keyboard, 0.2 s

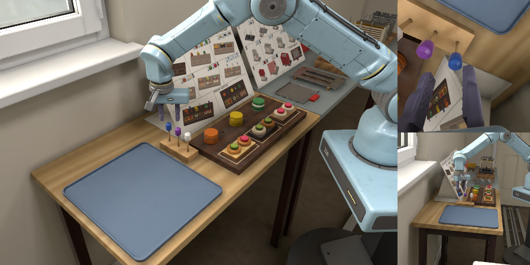R -103 529 839, 1 100 0, -100 1 3, 35. Camera 647, 0 57 82, 100 0 0

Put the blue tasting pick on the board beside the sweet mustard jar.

> a1
